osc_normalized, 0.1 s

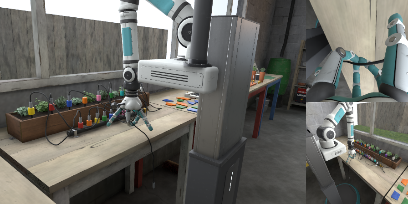R 332 61 56, 0 0 -100, 47 -88 0, 0, tips 0 -6 133, 102 -33 138, 6 6 135, -6 5 135, -107 -35 135. Base. Camera -383 826 455, 59 -77 -25, -78 -62 5

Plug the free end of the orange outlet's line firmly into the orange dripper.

[0.013, -0.014, 0.063, 0.005, -0.005, 0.000, 1.00, 0.000, 0.009, -0.006, -0.006, 0.005, 0.004, -0.012, -0.010, -0.010, -0.002, -0.009, -0.009, 0.000, 0.000, 0.000, 0.000, 0.000, 0.000]
